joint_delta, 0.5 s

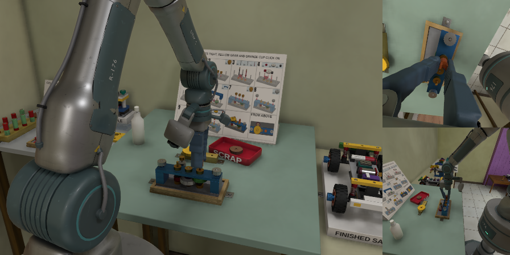R joints 31 23 118 -1 41 -99, 417 -236 104, -5 1 -100, -93 36 5, 15. Torso joints 317. Base. Camera -412 -162 579, 91 -6 -40, -7 -100 0

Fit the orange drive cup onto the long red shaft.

R500510504500486500493 B500500500
